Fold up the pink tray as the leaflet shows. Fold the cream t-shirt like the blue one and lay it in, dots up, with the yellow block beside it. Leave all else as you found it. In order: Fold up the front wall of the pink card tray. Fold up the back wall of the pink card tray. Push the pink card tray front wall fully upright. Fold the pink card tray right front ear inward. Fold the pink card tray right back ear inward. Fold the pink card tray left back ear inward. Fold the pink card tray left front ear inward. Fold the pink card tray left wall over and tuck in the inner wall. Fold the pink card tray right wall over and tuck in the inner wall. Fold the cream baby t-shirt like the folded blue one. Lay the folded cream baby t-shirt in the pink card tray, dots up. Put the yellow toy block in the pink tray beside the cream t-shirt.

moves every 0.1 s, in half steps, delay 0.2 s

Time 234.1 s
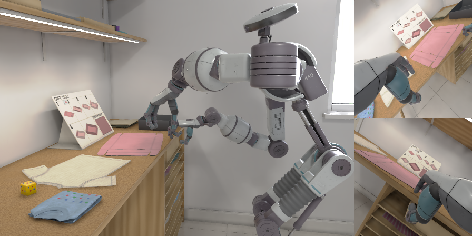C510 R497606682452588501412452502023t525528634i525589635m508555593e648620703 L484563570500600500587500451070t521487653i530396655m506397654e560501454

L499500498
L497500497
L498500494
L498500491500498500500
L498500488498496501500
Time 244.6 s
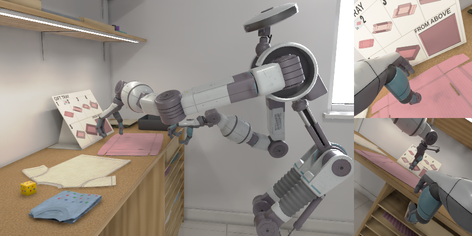C510 R497606681452588502412452502023t525528634i525589635m508555593e648620703 L410594669516599499599484498070t521487653i530396655m506397654e493544573

L497522497
L499516498
hold
hold
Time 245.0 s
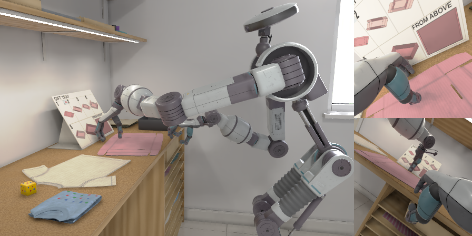C510 R497606681452588501412452502023t525528634i525589635m508555593e648620703 L409599669515599499599485498070t521487653i530396655m506397654e494546574

hold
L504502499
L509504498
L510504497
L515504496
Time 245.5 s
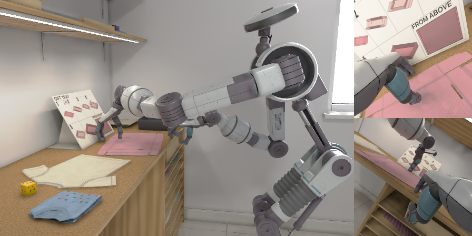C510 R497606681452588501412452502023t525528634i525589635m508555593e648620703 L410600669515599499599485498070t521487653i530396655m506397654e494547573

L520504496i499501499
L525504495i499502499
L527504496
L527502496
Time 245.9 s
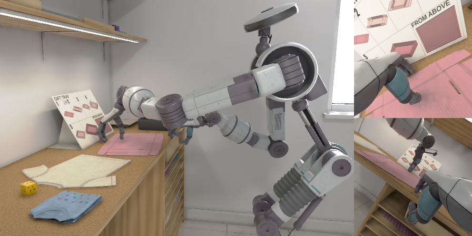C510 R497606681452588501412452502023t525528634i525589635m508555593e648620703 L413600669515599500599485498071t521487653i530396655m506397654e494549570

L527502496e500502482
L527502496m500502500
L527502496i500500501
L526504494
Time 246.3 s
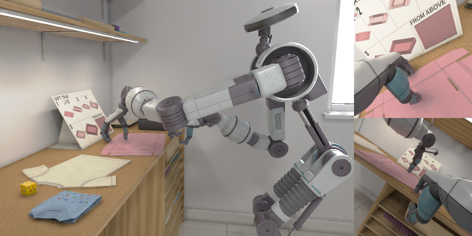C510 R497606681452588501412452502023t525528634i525589635m508555593e648620703 L419600668514599499599486498071t521487653i529397654m506396654e495550566

L526504494
L527504496i501500500
L529504497
L529504494m500502501
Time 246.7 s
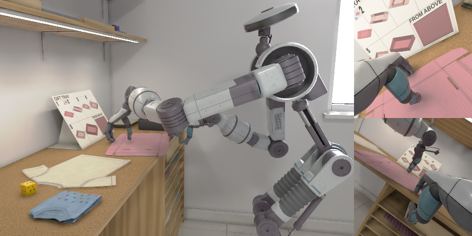C510 R497606681452588501412452502023t525528634i525589635m508555593e648620703 L424600667514599500599486498071t521487653i529397655m506396654e495552563

L529504494m500503501
L526504494
L523504497
L517504499m500502500
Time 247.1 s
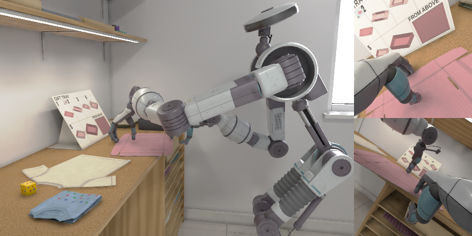C510 R497606681452588501412452502023t525528634i525589635m508555593e648620703 L429600666514599500599486498070t521487653i530397655m506396655e496553560

hold
hold
hold
L505492493e496490493
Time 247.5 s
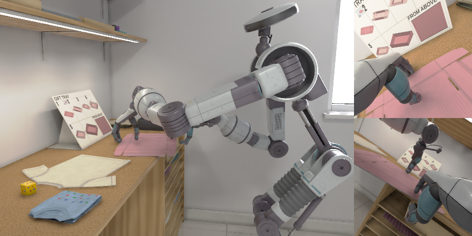C510 R497606681452588501412452502023t525528634i525589635m508555593e648620703 L432600665514599499599486498070t521487653i530397655m506398655e496554559

L513480487500502500500m500500499
L527476476501512502500
L542484466501522504500m500498500
L554494456502528506500
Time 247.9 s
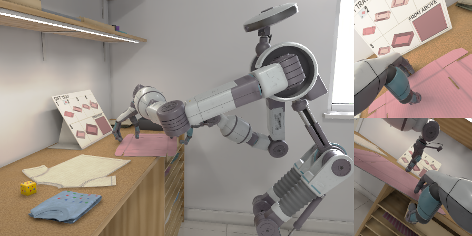C510 R497606682452588501412452502023t525528634i525589635m508555593e648620703 L435597663514599499599486494069t521487653i530397655m506398654e496553555

L562500452504528507500e517510411
L566502448504528507500e521506405
L567502450502530509500
R494500502 L564502452502530506500
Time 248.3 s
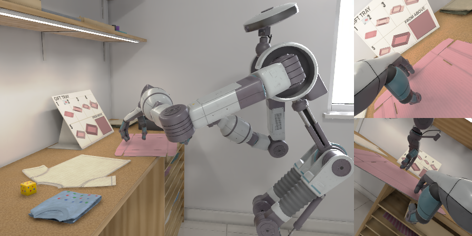C510 R497606681452588501412452502023t525528634i525589635m508555593e648620703 L445596655508600499597492477070t521487653i530397655m506397655e499555541

R487502503500498500500 L560504453502528506500
R478502505 L551502458502524506500
R472502507500498500500 L543506467503518503500e521496444
R469502507 L526512481
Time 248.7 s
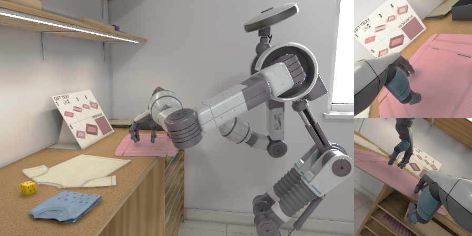C510 R495607682452588501412452501023t525528634i525589635m508555593e647620704 L458596645501600499591499458070t521487653i530397655m506397655e505556524

R469502507500498500500 L514520491
R475502505 L506526498
R483502504 L504524499
L503516497
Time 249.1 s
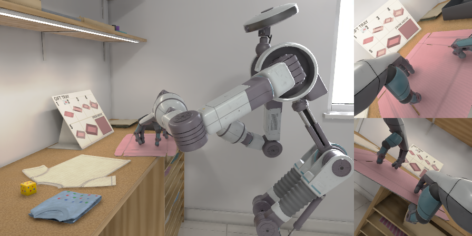C510 R489607683452588500412452500023t525528634i525589635m508555593e640621706 L463600641500600500588500452070t521487653i530397655m506397655e509557515

R498500501 Li499500500
Lm500501500
L500510500
Lt500502500
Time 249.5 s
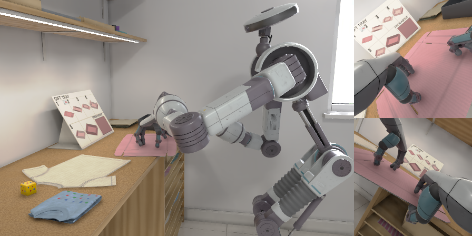C510 R488607683452588500412452500023t525528634i525589635m508555593e639621706 L464601641500600500588500453070t521486653i530397655m506395654e509558515

R499496498
R500490500500500497500 Lm500502500
R500486500501498494500
R498482501499498493500t499500499 Lt500502500
R497480500501500492500
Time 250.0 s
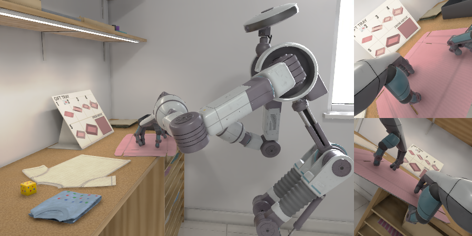C510 R488606683453588500412453500023t525528634i525589635m508555593e638621707 L464601641500600500588500452070t521486653i530397655m506396654e509558515

R496478501501500492500 Li500499500
R493476501500500490500 Lt501502500
R490478500500500490500
R486480501500500490500 Li501499500m500499500
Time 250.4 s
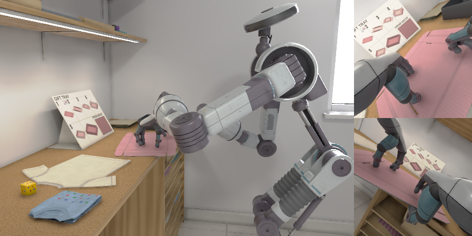C510 R488602683458591500409458499025t524526634i525589635m508555593e631620710 L464600641499600501588501453069t521487653i529397654m506398654e509558515

R484482500500500490500t500503498
R482482500500500490500t501503497
R477484498500500490500 Lt499503501i501501501
R475484498500502490500t502504497
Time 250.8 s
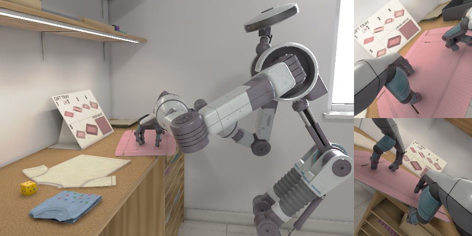C510 R486599684463593500407463499026t522526634i525589635m508555593e622620712 L463599642498600502588502453070t522487653i529395654m506397654e509558515

R475486498500502490500 Li501503501
R475490498501500489500t503504497 Lt498502500i501504501
R476494496500500490500t503505497 Li501506501
R476496496501502492500t504505497
